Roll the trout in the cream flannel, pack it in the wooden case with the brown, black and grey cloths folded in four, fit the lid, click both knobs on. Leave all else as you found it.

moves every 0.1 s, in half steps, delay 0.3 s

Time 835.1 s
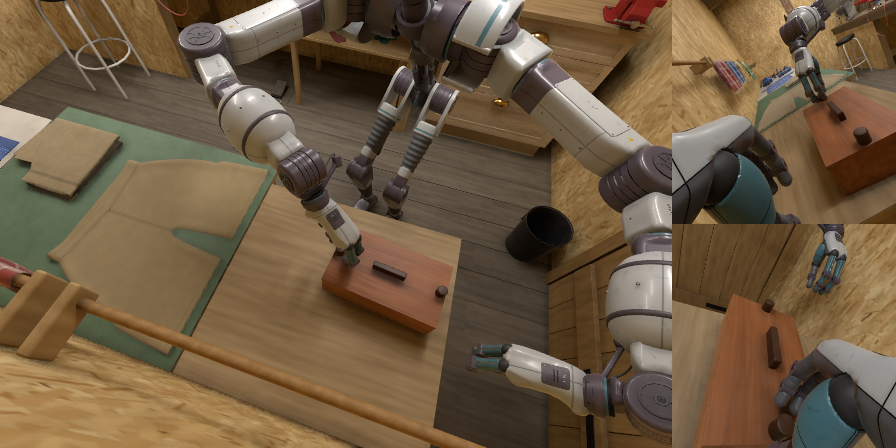C561 R504693334500600500565500424044t521526653i534590654m509591654e415632442 L579678261475597508592526471035t521470654i530415655m506414655e660633346

R500488500t500498500i500503500m500502500 L500498500i500499500
R500476500t500494500i500506500m500506500 L500494500t500504500i500496500m500496500
R500468500t500491500i500509500m500509500 L500490500t500507500i500492500m500493500
R500466500t500489500i500510500m500510500 L500490500t500510500i500490500m500490500
R500462500t500489500i500511500m500511500 L500490500t500511500i500489500m500490500
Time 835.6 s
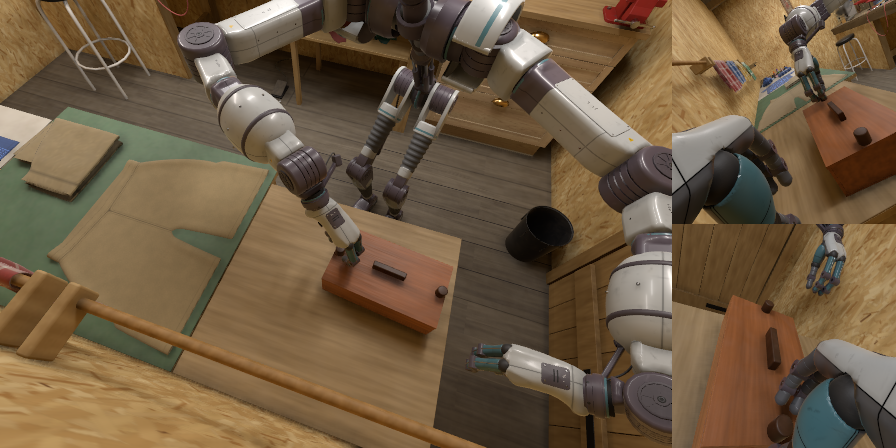C561 R504691334500600500565500424049t521524653i534593654m509593654e415630442 L579678261475597508592526471037t521471654i530413655m506413655e660633346

R499462502t500489500i500511500m500511500e500474500 L500490500t500511500i500490500m500489500
R496460505500504500500t501489500i500511500m500511500 L502488501t500511500i500489500m500489500
R491458512500506500500t501489500i500510500m500511500 L502486501t500511499i500489499m500489499
R486458520500506500500t500489500i499510500m500511500 L504484501t501511499i500489499m500489499
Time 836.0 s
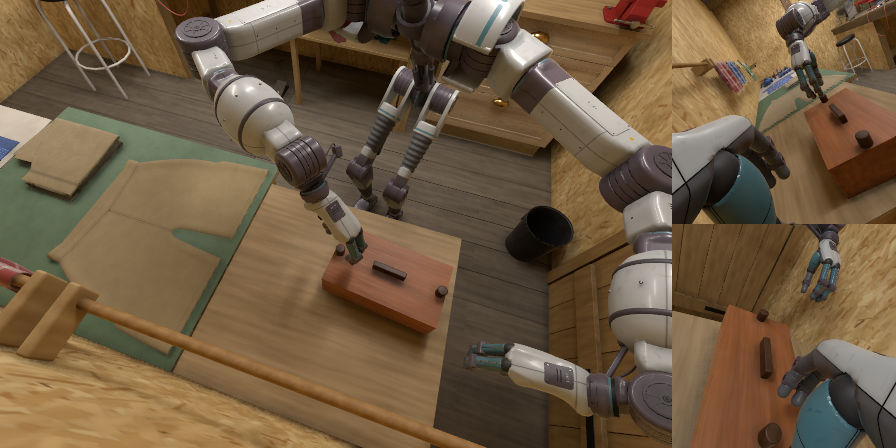C561 R504681334500600500564500423080t521508653i534608654m509608654e415626442 L579675261475597508592526471066t521485654i530399655m506398655e660632346

R479460526500508500500t500489500i499508501m500510500 L504484501t501512500i500490500m500489500
R474464529500508500500t500489499i500510500m500510500 L504486501t500512500i500490500m500489500
R474470529500508500500t500491499i500505501m500510500e481478533 L504490501t500511500i500490500m500490500
R476476529502508501500i500505500e480480535 L504492501t500510499i500491500m500490500
